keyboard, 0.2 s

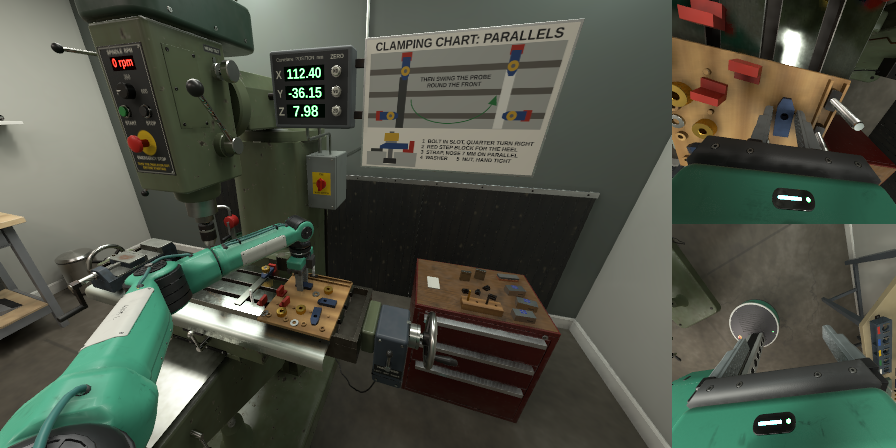R 538 172 -30, 0 100 0, 85 0 -53, 110. L -115 529 685, 0 100 1, 27 0 96, 33. Base. Head 32 24. Camera 552, 0 41 91, 100 0 0

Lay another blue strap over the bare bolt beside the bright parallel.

L> d1 f1 x33
